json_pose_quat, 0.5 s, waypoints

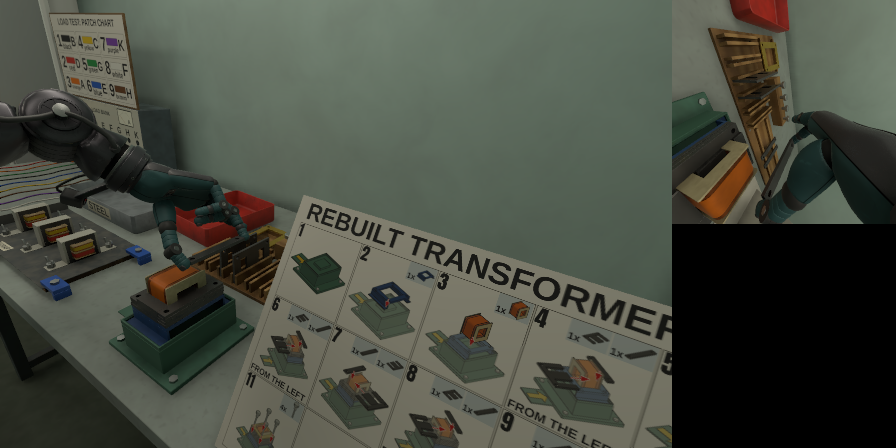R 701 -194 148, 1 -68 -73, 99 8 -6, 93, tips 15 -7 121, 25 128 105, 4 101 123, -9 31 78, -18 32 70. Base. Camera 416 -563 402, 79 45 -42, 53 -84 8
{"arm": {"position": [0.701, -0.194, 0.148], "rotation": [0.247, 0.622, 0.692, -0.269], "gripper": 0.093, "thumb": [0.015, -0.007, 0.121], "index": [0.025, 0.128, 0.105], "middle": [0.004, 0.101, 0.123], "ring": [-0.009, 0.031, 0.078], "little": [-0.018, 0.032, 0.070]}, "base": [0.000, 0.000, 0.000]}

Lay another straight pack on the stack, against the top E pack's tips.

{"arm": {"position": [0.652, -0.123, 0.124], "rotation": [0.244, 0.623, 0.693, -0.269], "thumb": [0.014, -0.005, 0.122], "middle": [0.004, 0.097, 0.124], "little": [-0.018, 0.032, 0.071]}}
